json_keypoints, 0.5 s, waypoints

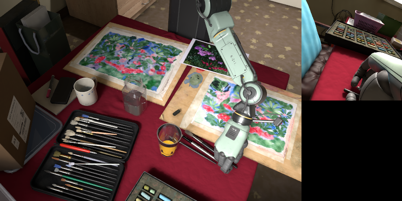R 572 481 5, 10 22 -97, 97 -26 4, 7, tips 22 38 129, 24 75 131, 8 52 90, -13 48 80. Camera 1040 436 817, -54 -33 -77, -52 86 0
{"arm": {"points": [559.9, 454.8, 121.0, 559.2, 484.7, 4.0, 585.1, 477.8, 5.1], "thumb": [22.2, 37.7, 128.7], "index": [24.2, 75.2, 130.8], "middle": [8.1, 52.3, 90.0], "ring": [-13.5, 48.0, 79.7]}}

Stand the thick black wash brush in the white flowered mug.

{"arm": {"points": [559.7, 454.8, 111.0, 560.1, 484.4, -6.0, 584.2, 478.0, -4.9], "thumb": [22.2, 40.2, 128.9], "index": [24.2, 73.2, 130.8], "middle": [8.0, 52.5, 90.5], "ring": [-13.7, 48.0, 80.0]}}
